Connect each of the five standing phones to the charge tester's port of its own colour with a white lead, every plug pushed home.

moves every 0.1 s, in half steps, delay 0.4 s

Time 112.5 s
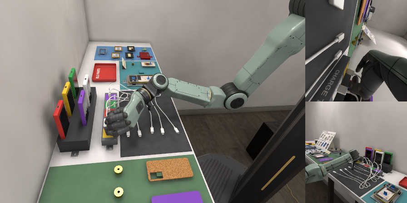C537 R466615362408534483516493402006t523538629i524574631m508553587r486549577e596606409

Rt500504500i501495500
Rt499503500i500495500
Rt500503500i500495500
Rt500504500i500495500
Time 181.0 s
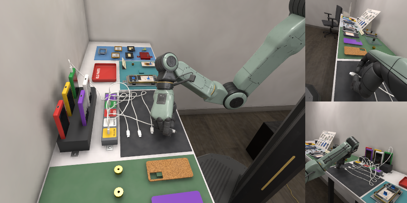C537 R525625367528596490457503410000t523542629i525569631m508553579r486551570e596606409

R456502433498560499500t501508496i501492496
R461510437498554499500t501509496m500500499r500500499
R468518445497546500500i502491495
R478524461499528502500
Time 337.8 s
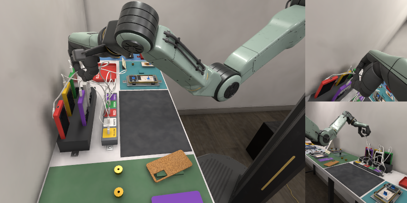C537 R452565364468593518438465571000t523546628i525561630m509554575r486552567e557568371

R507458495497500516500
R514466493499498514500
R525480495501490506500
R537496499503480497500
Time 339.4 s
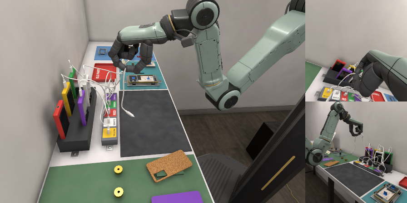C537 R486566372470595498405470503000t523546628i525561630m509554575r486552567e575594392

R522550526
R512536517
R505518507
hold
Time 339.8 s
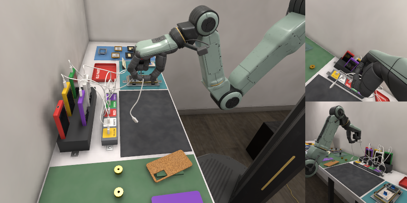C537 R497579380475597496404475485000t523546628i525561630m509554575r486552567e587602402

R500500500
hold
hold
hold
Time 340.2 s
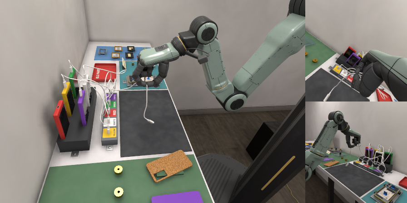C537 R499584382476597496404475485000t523546628i525561630m509554575r486552567e592604404

hold
hold
hold
hold
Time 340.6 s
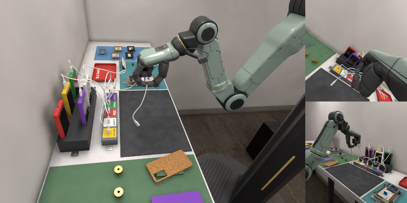C537 R499584382476597496404475485000t523546628i525561630m509554575r486552567e592604404

hold
hold
hold
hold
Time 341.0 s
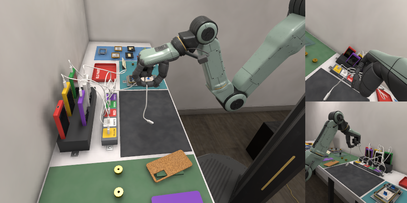C537 R499584382476597496404475485000t523546628i525561630m509554575r486552567e592604404

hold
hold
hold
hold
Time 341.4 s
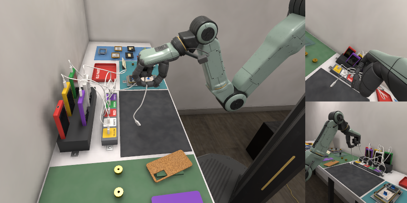C537 R499584382476597496404475485000t523546628i525561630m509554575r486552567e592604404

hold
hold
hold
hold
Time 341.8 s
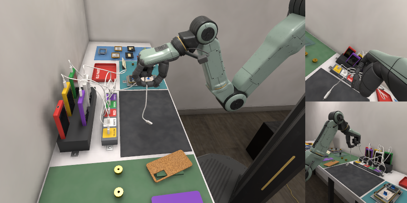C537 R499584382476597496404475485000t523546628i525561630m509554575r486552567e592604404

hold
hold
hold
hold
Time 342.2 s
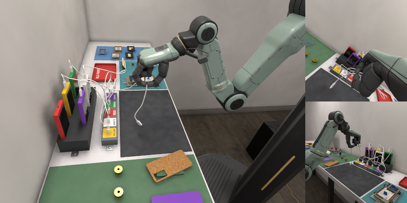C537 R499584382476597496404475485000t523546628i525561630m509554575r486552567e592604404

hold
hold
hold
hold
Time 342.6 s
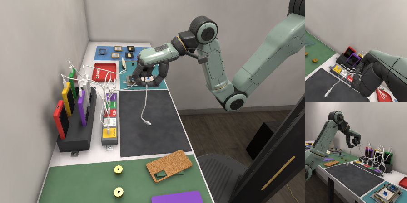C537 R499584382476597496404475485000t523546628i525561630m509554575r486552567e592604404

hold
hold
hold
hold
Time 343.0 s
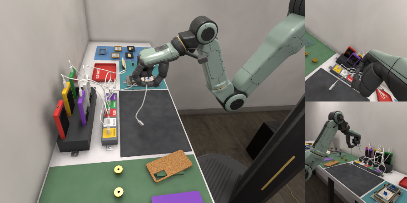C537 R499584382476597496404475485000t523546628i525561630m509554575r486552567e592604404

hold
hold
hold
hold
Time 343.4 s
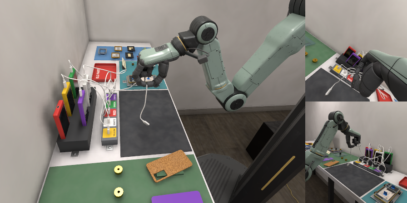C537 R499584382476597496404475485000t523546628i525561630m509554575r486552567e592604404

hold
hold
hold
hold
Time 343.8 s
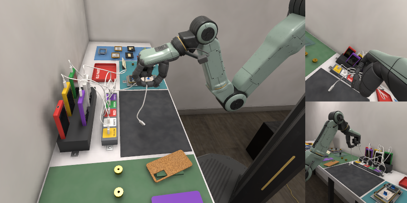C537 R499584382476597496404475485000t523546628i525561630m509554575r486552567e592604404

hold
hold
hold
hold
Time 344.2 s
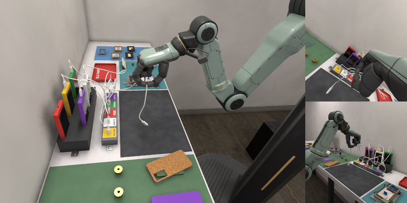C537 R499584382476597496404475485000t523546628i525561630m509554575r486552567e592604404

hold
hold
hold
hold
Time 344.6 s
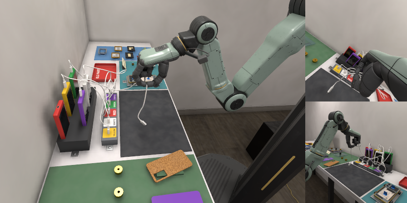C537 R499584382476597496404475485000t523546628i525561630m509554575r486552567e592604404

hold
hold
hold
R502502501
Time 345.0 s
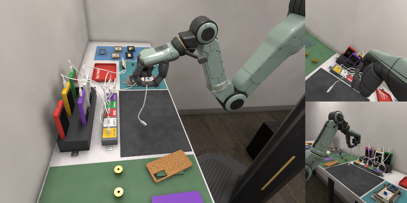C537 R499584382476597496404475485000t523546628i525561630m509554575r486552567e592604404

R499518504500500497500
R498538509498500496500
R499558517497500495500
R500572526497498495500
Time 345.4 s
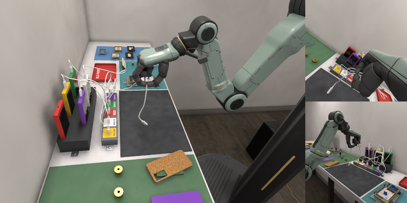C537 R499585382476597496404475485000t523546628i525561630m509554575r486552567e592605404

R498576534495498493500
R495576540495500491500
R495576547495500491500
R494574552495498491500
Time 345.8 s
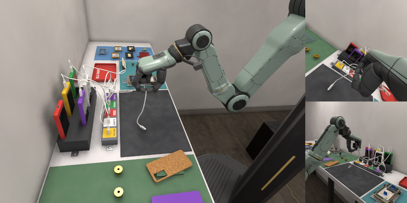C537 R498596386480598494403479485000t523546628i525561630m509554575r486552567e599607407

R494570555495498491500
R491564558495500491500
R491560558495500491500
R491552555496500492500
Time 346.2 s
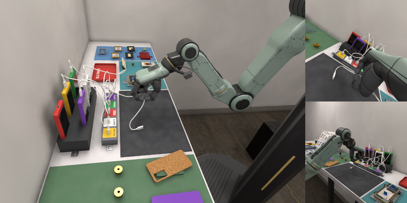C537 R498613396487599490402486485000t523546628i525561630m509554575r486552567e605609411

R494538545498500496500
R496524530500500497500
R499512514
R499502504
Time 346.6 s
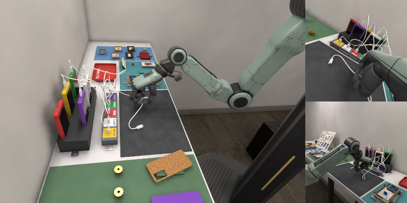C537 R496627408495599486401492485000t523546628i525561630m509554575r486552567e605609415

hold
hold
R500504500t500509496i501493496m500500501r500500501
R500506500t500502498i500501499m500499506r500498505
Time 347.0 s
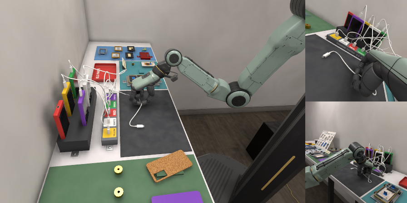C537 R496630412496599485401494485000t523546628i525561630m509554575r486552567e605609416

Rt500494499i499511500m499499511r500497509
R500496500t499491500i498514501m499499512r500500508
R501480496t500490501i498513501r500499507
R499464489500496500500t500495501i499506501m500500503
R498458475501478498500i500501500m500500501
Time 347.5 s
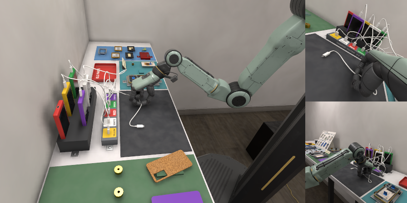C537 R496631412496599485401494485000t522545628i525565629m508552581r486550572e605609416

R498460462501458496500t500501500
R497470453501444496500
R495478449501438496500
R496486445499436494500
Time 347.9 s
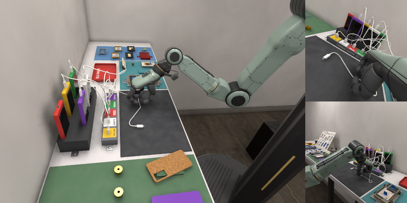C537 R496626410496599485402494481009t522536629i523577631m508552589r487549579e602608416

R498492446501436493500
R498498449502436494500
R498500449501436496500
R498506449499436494500
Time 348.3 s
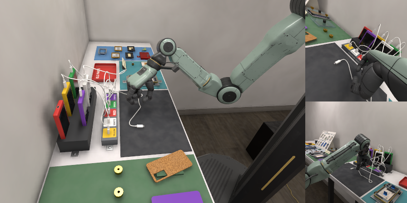C537 R495620400505599487418497443007t522537629i524576631m508552589r486549579e588603418

R498510449499438494500
R498516455501442496500
R500520462501450496500
R500524474500468497500
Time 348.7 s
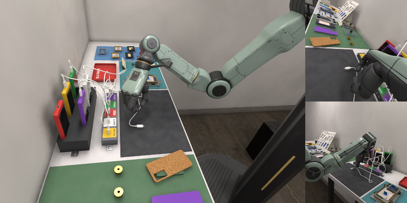C537 R495619389514599494455501411007t522537629i524576631m508552589r486549579e573595415

R500524484500484500500
R501514493500494500500
R500504497
hold
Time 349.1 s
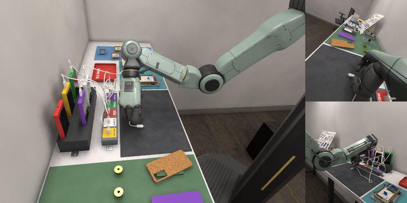C537 R495623380519598501495502400007t522537629i524576631m508552589r486549579e564587410

hold
hold
R501512498500502500500
R503524497500504500500
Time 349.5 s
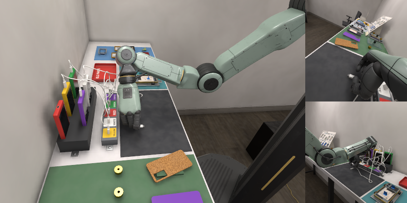C537 R495626378519598502500502400007t522537629i524576631m508552589r486549579e563587410

R503528497500504500500
R500526500
R500518500
R500510500
R500504500
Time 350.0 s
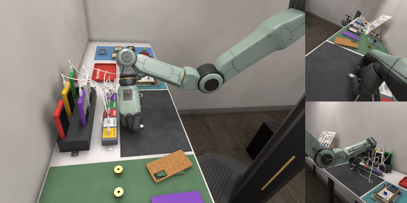C537 R495630378519598502498502400007t522537629i524576631m508552589r486549579e565588410

hold
R500502500500502500500
hold
hold
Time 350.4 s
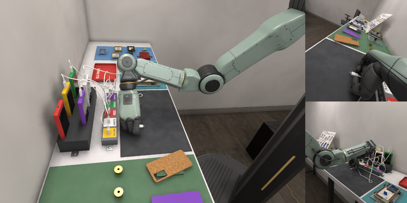C537 R495633378519598502497502400007t522537629i524576630m508552589r486549579e565588410

Ri500499500
R500504500t500503500i500496500
hold
Rt500503500i500496500
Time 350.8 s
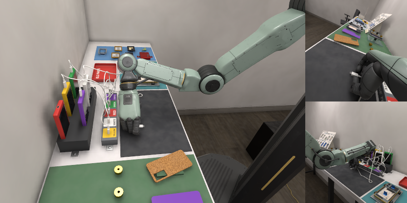C537 R495633378519598502496502400007t522537628i524576630m508552589r486549579e565588410

Rt500502500i501496500
Rt500503500i501496500
Ri501496500
Rt500500501i500496501
R502502501t500500499i500499500
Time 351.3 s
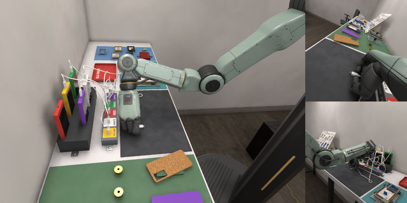C537 R495633378519598501496502400003t522540628i524572630m508552589r486549579e565588410

R502500501t500503498i500498498m500500497r500500498
R500496503t501505497i501496497m500500496r500500496
R500488500
R500480500t500504499m500500496r500500497
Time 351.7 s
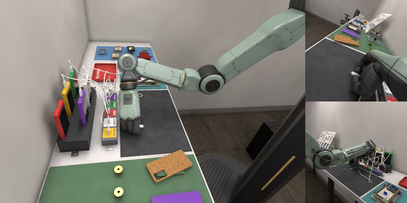C537 R495633378519598502496502400001t522540628i525569631m508552589r486549579e565588410

R500476500m500500496r500500497
R500480500t500501500i500498499m500500496r500500497
R500488500m500500496r500501497
Rm500501498
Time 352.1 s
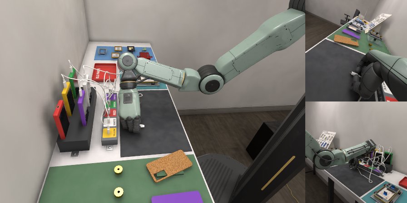C537 R495631378519598502496502400000t523542627i525568630m508552585r487549575e565588410

Rt500501500r500501499
hold
hold
R500512500
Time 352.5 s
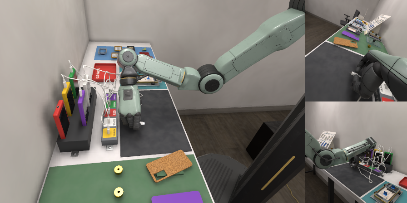C537 R495628378519598502496502400000t523542627i525568630m508552580r486549572e565588410

R500524500500498500500
R501526498
R500518500
R500510500
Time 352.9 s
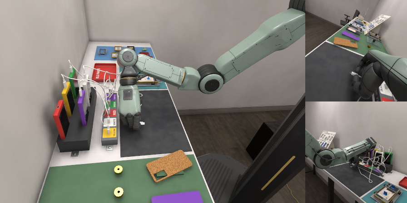C537 R495629378519598502496502400000t523542628i525568630m508553580r486550571e565588410

Rm500500501
Rt500502500
Rt500503499i500497499m500500499r500501499
hold
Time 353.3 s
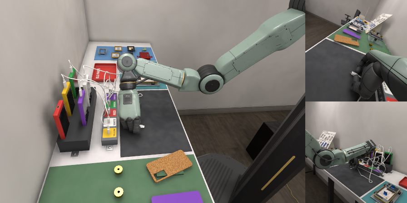C537 R495633378519598502497502400000t523542628i525568629m508553580r486550571e565588410

Rt500501500i500499500m500500499r500500499
Rt500499500i500501500m500500501r500499501
hold
Rt500499500i500502500
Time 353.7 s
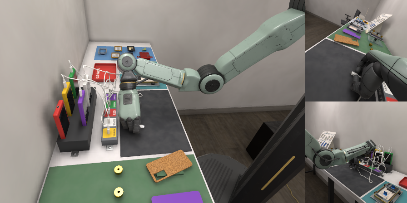C537 R495633378519598502497502400000t523542628i525568629m508553579r486551571e565588410

Rt500499500
Rt500497500i500503500
hold
hold
